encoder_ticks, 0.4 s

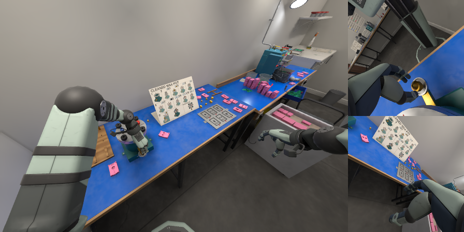R joints 171 77 27 120 66 -3 -61, 443 -364 1077, 0 -1 -100, 98 17 0, 65, tips 13 1 105, 20 78 106, 6 78 106, -8 34 56. L joints 125 2 -17 89 -50 -48 -108, 468 212 943, 13 11 -99, 60 78 17, 32, tips 13 -17 104, 20 -62 105, 5 -62 105, -8 -34 55. Torso joints 761. Base. Camera 138 5 1501, 74 6 -67, 8 -100 0
3996,2925,2357,3410,2795,2016,1351,65,13,1,105,20,78,106,6,78,106,-8,34,56,3467,2073,1849,3057,1481,1504,820,32,13,-17,104,20,-62,105,5,-62,105,-8,-34,55,761,0,0,2048

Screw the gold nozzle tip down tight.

3994,2923,2357,3410,2793,2016,1353,65,13,1,104,20,78,106,5,78,106,-8,34,55,3567,2116,1859,3071,1457,1423,901,32,13,-17,104,20,-62,105,5,-62,105,-8,-34,55,761,0,0,2048
